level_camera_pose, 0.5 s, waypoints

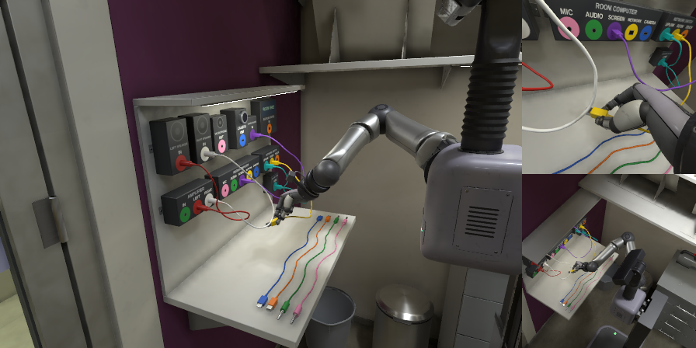R 32 393 824, -52 81 -26, -29 12 95, 4, tips 12 27 105, 13 49 106, 6 38 53, -8 36 47. Base. Camera 534, -1 30 96, 100 4 0
R508598456448581474471512595004t500500500i500500500m500500500r500500500 B500500500

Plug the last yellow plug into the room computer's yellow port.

R507579465434575498510512599000t501510497i502490496m500500499
